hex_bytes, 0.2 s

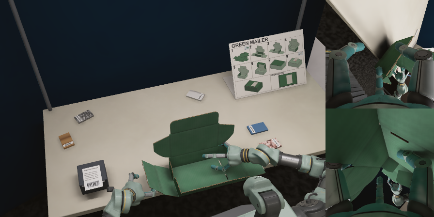R 157 1350 1044, -86 40 32, -27 17 -95, 94, tips 0 -57 146, 45 26 147, -49 28 146. L -150 1318 865, 21 70 68, -32 -61 73, 81, tips 0 48 147, 41 -24 147, -42 -26 146. Base. Camera 1409, -3 70 71, 100 4 0

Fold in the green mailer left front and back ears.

8008008008008008002388008008008008008008008008007217B77D380681450D6BE800800800800800800800800800800800800
